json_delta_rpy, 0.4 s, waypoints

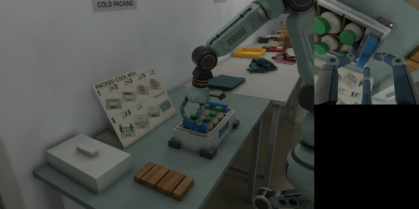R 367 218 135, 17 -2 -99, 11 99 0, 42, tips 0 -31 146, 24 15 146, -24 15 146. Base. Camera -36 1012 566, 55 -75 -38, -82 -57 -6

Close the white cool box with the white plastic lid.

{"arm": {"position": {"x": -4.6, "y": -15.8, "z": 14.7}, "rotation": {"roll": 6.4, "pitch": 0.3, "yaw": -24.3}, "thumb": {"thumb_x": 0.0, "thumb_y": 0.3, "thumb_z": 0.1}, "index": {"index_x": 0.7, "index_y": 0.3, "index_z": 0.0}, "middle": {"middle_x": -0.6, "middle_y": 0.6, "middle_z": 0.0}}}
